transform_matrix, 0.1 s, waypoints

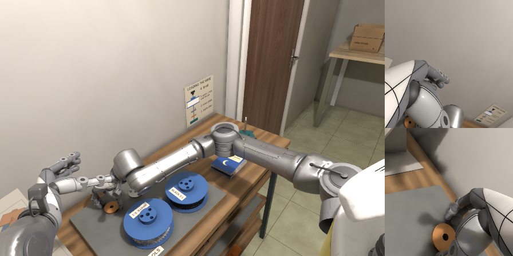R 789 -81 904, 0 0 -100, 98 21 0, 60, tips 12 12 134, 25 88 136, 7 88 135, -11 43 71. L 645 36 1234, -13 -96 -26, -99 13 0, 104, tips 9 10 133, 25 -112 135, 7 -113 135, -11 -113 131. Base. Camera 244 308 1599, 38 -75 -54, -90 -42 -4
right matrix: -0.211 0.977 -0.003 0.789 0.977 0.211 -0.002 -0.081 -0.001 -0.003 -1.000 0.904; gripper: 0.060; thumb: 0.012 0.012 0.134; index: 0.025 0.088 0.136; middle: 0.007 0.088 0.135; ring: -0.011 0.043 0.071
left matrix: -0.036 -0.991 -0.127 0.645 -0.255 0.132 -0.958 0.036 0.966 -0.002 -0.258 1.234; gripper: 0.104; thumb: 0.009 0.010 0.133; index: 0.025 -0.112 0.135; middle: 0.007 -0.113 0.135; ring: -0.011 -0.113 0.131
base: 0.000 0.000 0.000

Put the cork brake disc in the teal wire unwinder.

right matrix: -0.212 0.977 0.002 0.788 0.977 0.212 0.001 -0.082 0.000 0.002 -1.000 0.896; gripper: 0.037; thumb: 0.013 0.031 0.131; index: 0.025 0.077 0.135; middle: 0.007 0.078 0.133; ring: -0.011 0.043 0.068
left matrix: -0.037 -0.991 -0.126 0.645 -0.256 0.132 -0.958 0.037 0.966 -0.003 -0.258 1.234
